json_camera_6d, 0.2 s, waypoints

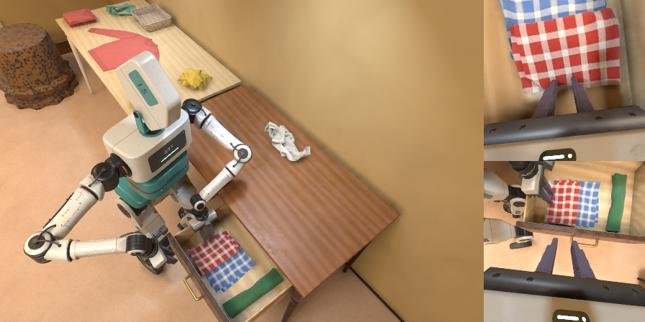R -283 389 1285, 26 43 86, 58 64 -50, 30. L -165 394 1604, 14 80 59, -80 44 -40, 32. Base. Camera 2118, 3 -64 -77
{"right": {"position": [-0.283, 0.389, 1.285], "rotation": [0.768, -0.635, 0.082, 0.584, 0.642, -0.497], "gripper": 0.030}, "left": {"position": [-0.165, 0.394, 1.604], "rotation": [0.580, 0.416, -0.700, -0.803, 0.438, -0.404], "gripper": 0.032}, "base": [0.000, 0.000, 0.000]}

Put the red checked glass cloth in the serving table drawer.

{"right": {"position": [-0.283, 0.389, 1.285], "rotation": [0.768, -0.635, 0.082, 0.584, 0.642, -0.497], "gripper": 0.030}, "left": {"position": [-0.165, 0.396, 1.604], "rotation": [0.580, 0.415, -0.700, -0.802, 0.439, -0.405], "gripper": 0.026}, "base": [0.000, 0.000, 0.000]}
